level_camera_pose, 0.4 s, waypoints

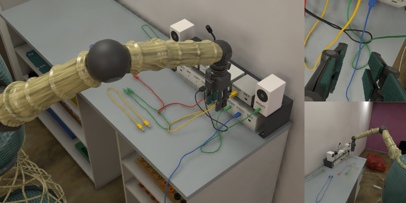R 190 1168 1232, 1 100 0, 62 0 -79, 36. Base. Camera 2202, -3 68 73, 100 4 0
R547792558501600500562500421036 B500500500

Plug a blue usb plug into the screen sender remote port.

R517793529494600495562500421036
